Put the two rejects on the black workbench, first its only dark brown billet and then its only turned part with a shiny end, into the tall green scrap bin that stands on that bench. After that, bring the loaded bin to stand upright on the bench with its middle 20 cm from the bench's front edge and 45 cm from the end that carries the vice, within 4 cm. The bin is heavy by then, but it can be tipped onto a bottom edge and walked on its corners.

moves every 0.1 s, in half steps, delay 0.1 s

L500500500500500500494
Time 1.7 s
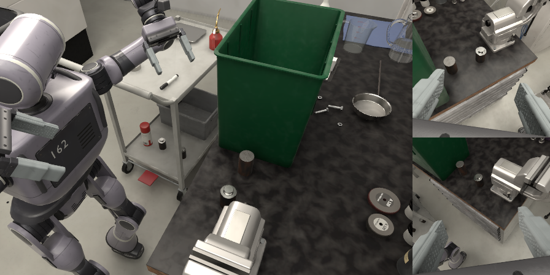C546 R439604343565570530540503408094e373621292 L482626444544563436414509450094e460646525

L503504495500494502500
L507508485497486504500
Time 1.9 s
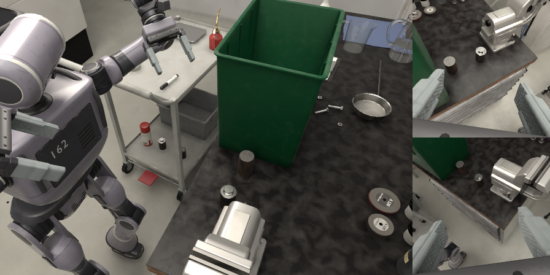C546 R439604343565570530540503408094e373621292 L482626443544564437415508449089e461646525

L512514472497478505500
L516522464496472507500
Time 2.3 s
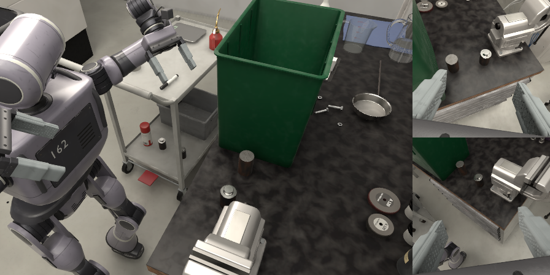C546 R439604343565570530540503408094e373621292 L485630436553564445426503432088e465644519

L524530464497466505500
L526532465497466504500
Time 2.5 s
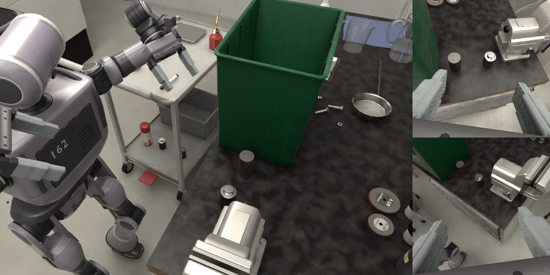C546 R439604343565570530540503408094e373621292 L487633433557565450433501425088e467643517

L525536467499466504500
L527540469500466502500
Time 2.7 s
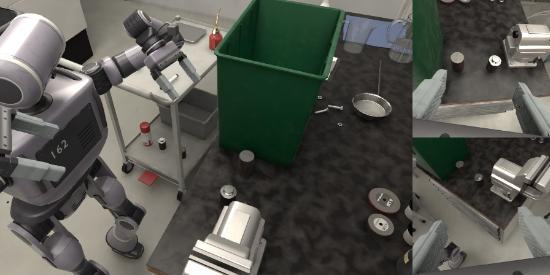C546 R439604343565570530540503408094e373621292 L491638428563566459446499416088e472641510

L533544470500466502500
L537548471500466502500e517488457
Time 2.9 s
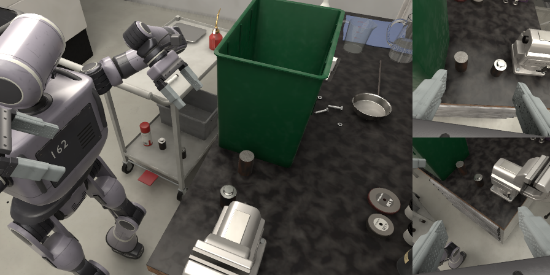C546 R439604343565570530540503408094e373621292 L494643425567566467458498409088e475641504

L541552472500464500500e514484462
L544558475500466500500e512486462
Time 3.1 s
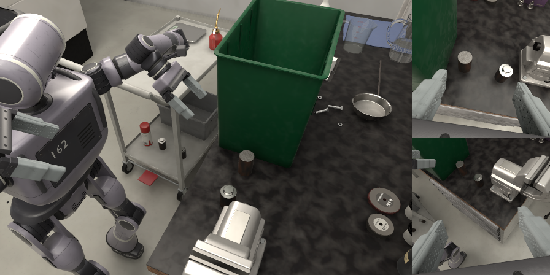C546 R439604343565570530540503408094e373621292 L499648422571567477471498404088e476639500

L552566478500466500500e514498462
L557572481498466498500e517514457
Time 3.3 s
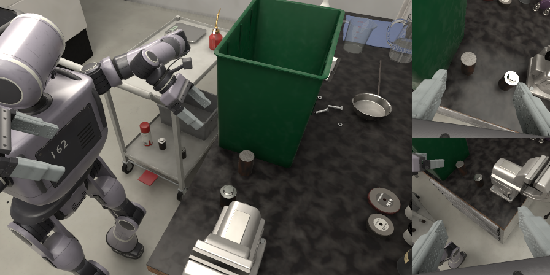C546 R439604343565570530540503408094e373621292 L503654420573567484480498402088e477638498

L559578484498466498500e519526457
L558582486501468496500e518528455
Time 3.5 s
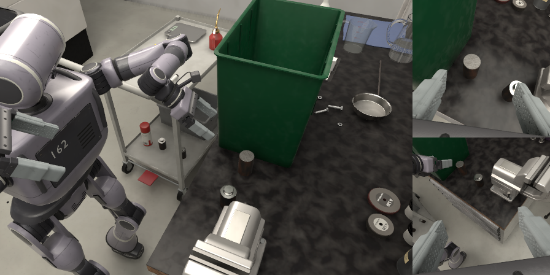C546 R439604343565570530540503408094e373621292 L511664417575566496497497400088e480641490

L557582490503468495500
L554580495503466495500
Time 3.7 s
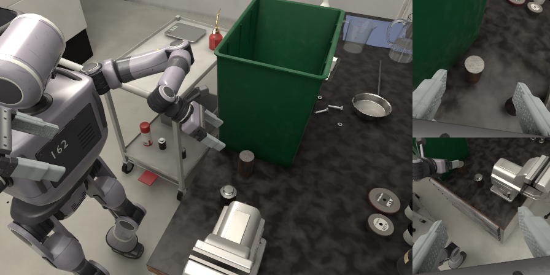C546 R439604343565570530540503408094e373621292 L518673416576565506509499400088e482645485

L546570497503470495500e510524453
L533554499503478495500e505510466
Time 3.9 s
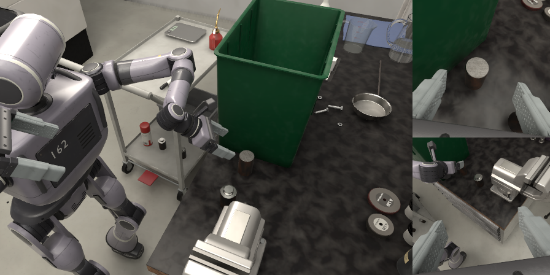C546 R439604343565570530540503408094e373621292 L523681416576563516521499402088e483647479

L520532502501486496500e502502480
L508514502500494500500e501498488
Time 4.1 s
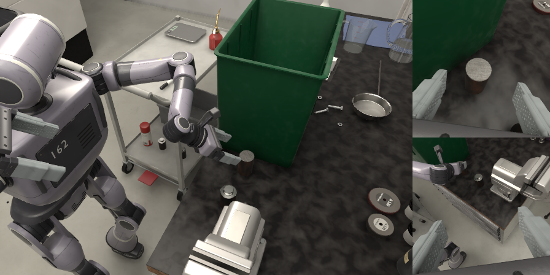C546 R439604343565570530540503408094e373621292 L525685416576562521527500404088e483648477

hold
hold
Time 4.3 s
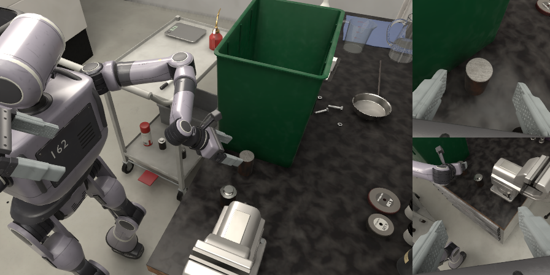C546 R439604343565570530540503408094e372621292 L526686416576562522528500404088e483648476

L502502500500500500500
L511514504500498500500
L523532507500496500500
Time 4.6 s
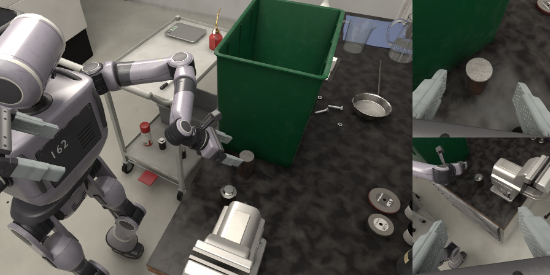C546 R439604343565570530540503408094e372621292 L526686416576562522528500404088e483648476

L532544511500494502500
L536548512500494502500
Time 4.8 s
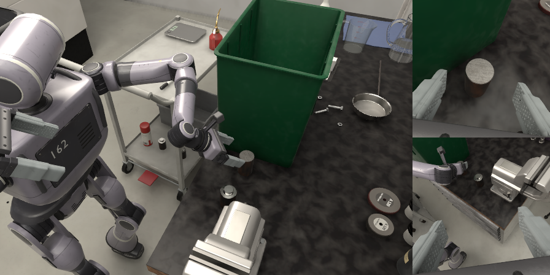C546 R439604343565570530540503408094e373621292 L529690417575562523530500405088e483651476

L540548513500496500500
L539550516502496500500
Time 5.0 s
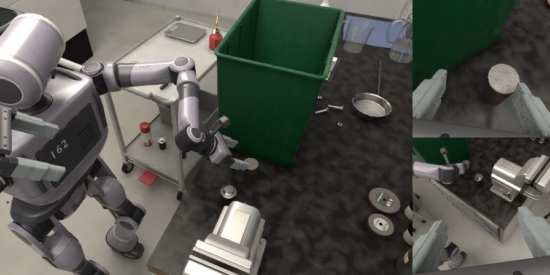C546 R439604343565570530540503408094e373621292 L533694418574562524532499405088e484653476

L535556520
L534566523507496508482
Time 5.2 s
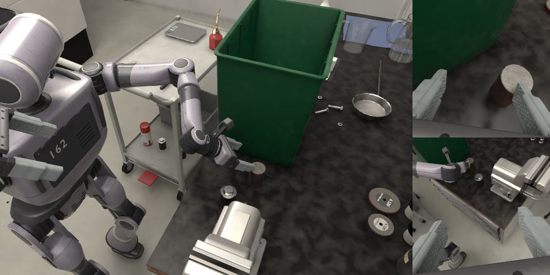C546 R438604343565569530540502408094e372621292 L537695417577560523532495405089e484654476

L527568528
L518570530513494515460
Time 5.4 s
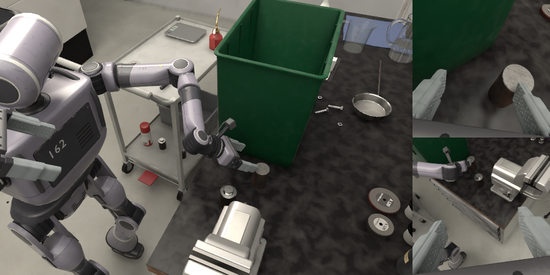C546 R438604343565569530540503408094e372621292 L539696417578559521531492405090e484655476

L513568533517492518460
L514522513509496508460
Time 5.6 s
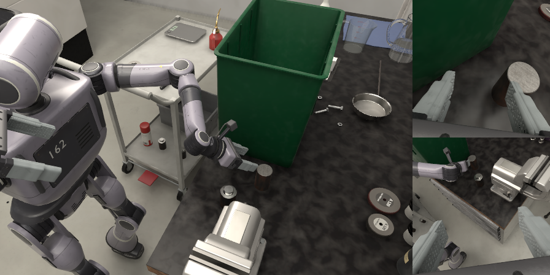C546 R439604343565569530540503408094e373621292 L541705421575562524533496406046e484658477

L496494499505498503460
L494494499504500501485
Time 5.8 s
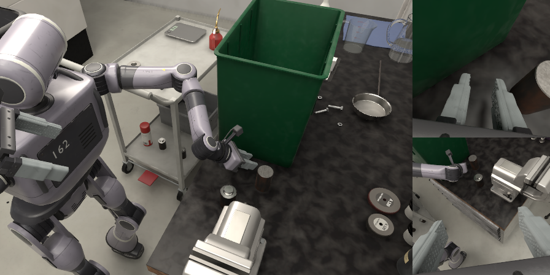C546 R439604343565570530540503408094e373621292 L542705421574562525533498406002e484658476

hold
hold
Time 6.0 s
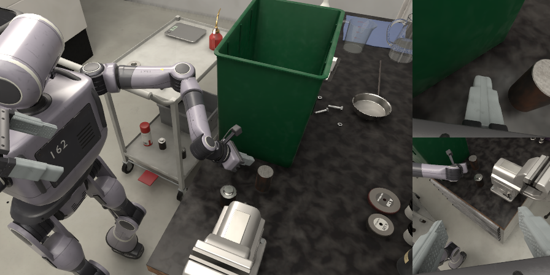C546 R439604343565570530540503408094e373621292 L542705421574562526533500406000e484657476

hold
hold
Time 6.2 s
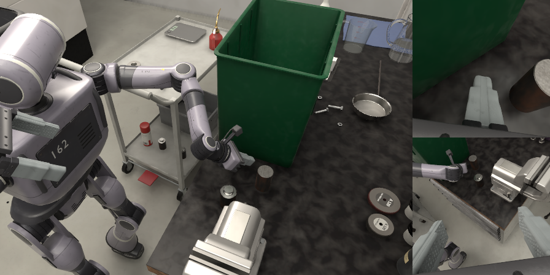C546 R439604343565570530540503408094e373621292 L542705421574562526533500406000e484657476

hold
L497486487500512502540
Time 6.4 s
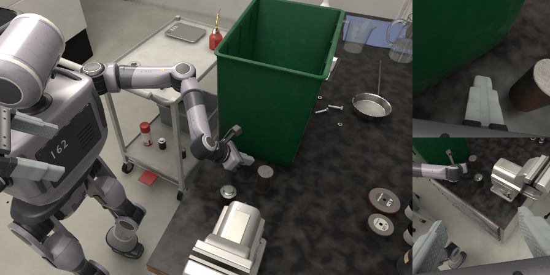C546 R439604343565570530540503408094e373621292 L542705421574562526533500406000e484657476

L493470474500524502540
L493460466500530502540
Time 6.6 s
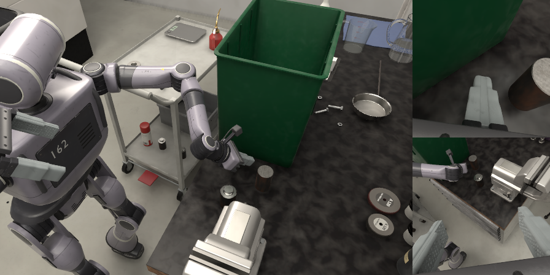C546 R439604343565570530540503408094e373621292 L541702419575563521527500404000e484656477

L494460462499534504540
L496460458499536504540
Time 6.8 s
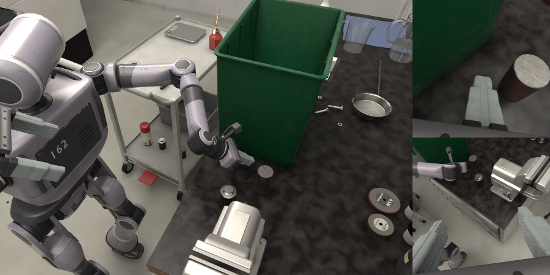C546 R439604343565570530540503408094e373621292 L540698415576564512516500401010e483653479

L502462460500534502540
L504468462500530502540
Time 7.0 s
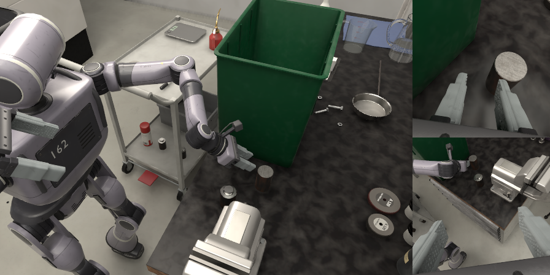C546 R439604343565570530540503408094e373621292 L540694411576564502502500400055e483652481

L505474468500524502523e498480502
L504486482500514502500e498486502
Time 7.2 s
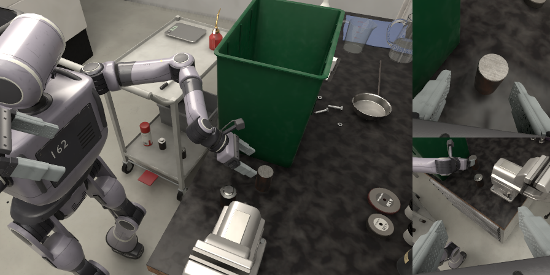C546 R439604343565570530540503408094e373621292 L540691407576565495493500400080e483651481

hold
hold
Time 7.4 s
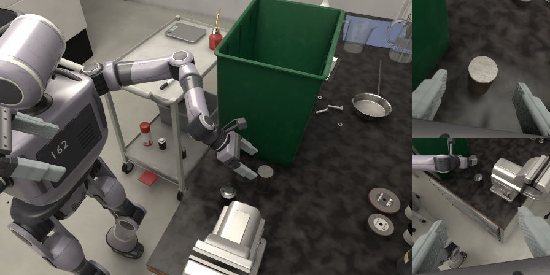C546 R439604343565570531540503408094e373621292 L541689405575565491487500401088e483649481

L500500500
L502504498
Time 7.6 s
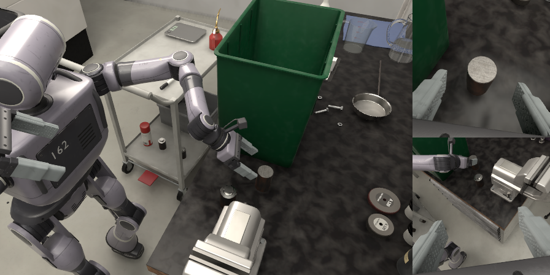C546 R439604343565570530540503408094e373621292 L541689405575565490487500401088e483649481

L515520497501496504500
L531536496501492506500
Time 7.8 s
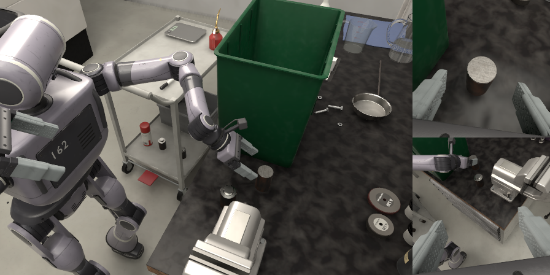C546 R439604343565570530540503408094e373621292 L542691405574566491488500401088e483650479

L544550495501490506500
L548556496501492504500
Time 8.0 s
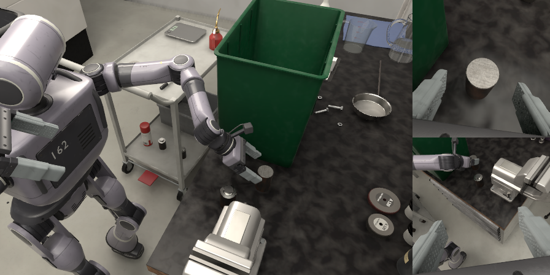C546 R439604343565570530540503408094e373621292 L547696404573568494492500400088e484653476

L542548496500496502500
L531536498500498502482
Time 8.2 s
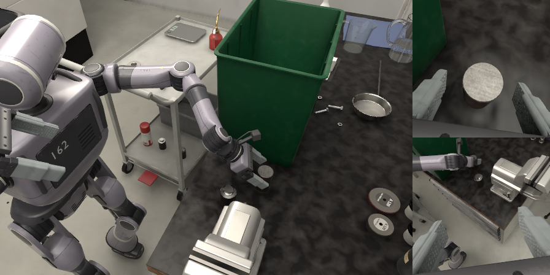C546 R439604343565570530540503408094e373621292 L552702404572569496494500400088e484656472

L521524498
L515518499
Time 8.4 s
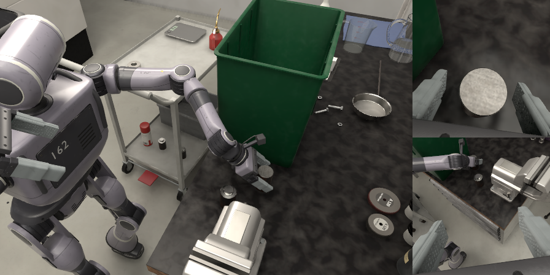C546 R439604343565570530540503408094e373621292 L554704403572570496495500400088e484657470

L508508500
hold
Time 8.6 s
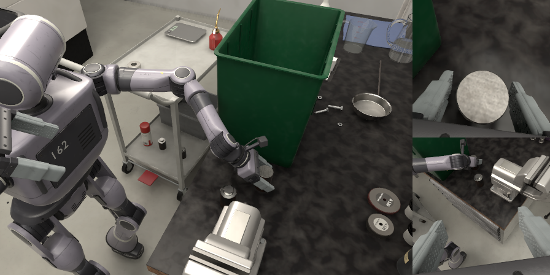C546 R439604343565570530540503408094e373621292 L555705403572570496495500400070e484658470

hold
L500500500500500500460
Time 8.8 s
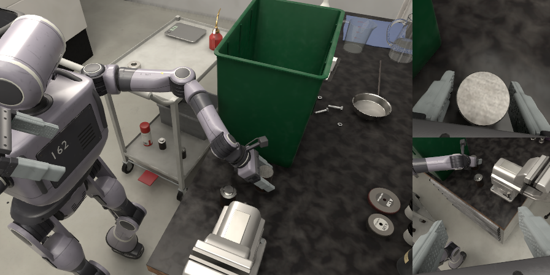C546 R439604343565570530540503408094e373621292 L555705403572569496494500400070e484658470

L500502500500500500460
L500502500500500500490
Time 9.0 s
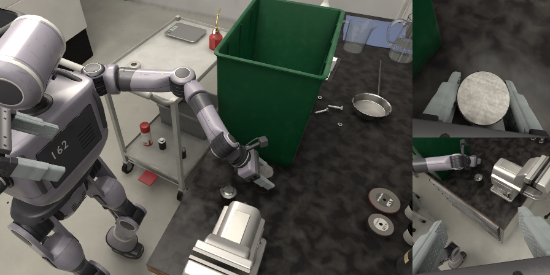C546 R439604343565570530540503408094e373621292 L555705403572569496494500400054e484658470

L500502500500500500490
L500502500500500500490
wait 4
R500496500e498492498 L500496500e500492498
R500482500e498480498 L500484500e500478498
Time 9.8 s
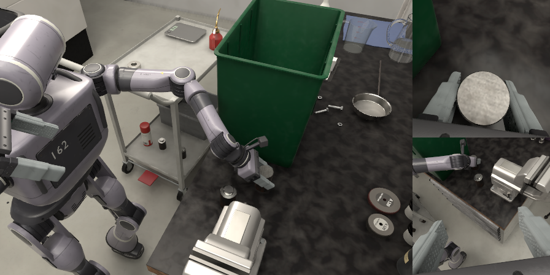C546 R439604343565570530540503408094e373621292 L555705403572569496494500400054e484658470

R500466500e500466500 L500464500e500466500
R498454500e502458502 L500442500e500456500
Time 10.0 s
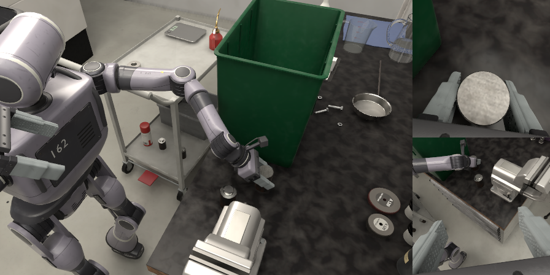C546 R440601343565570530540503408094e373617292 L555705404571570496495500400054e484655470

R496450501e502454502 L498432498e500450502
R496458501e500458500 L496438499e500450502
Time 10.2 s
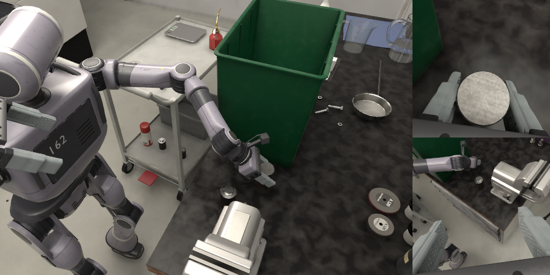C546 R440596343565570531540503408094e373612292 L556699403572570496495500400054e484649470

R498470500e497466495 L496454499e500458502
Le500478500
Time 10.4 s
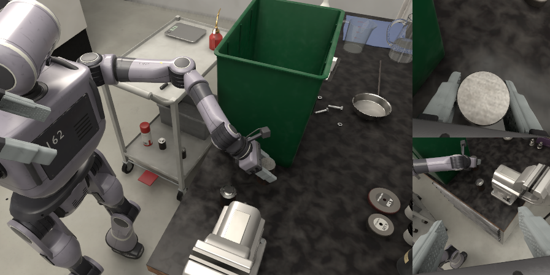C546 R440591343565570530540503408094e373608292 L555693403572570496494500400054e484645470

hold
hold
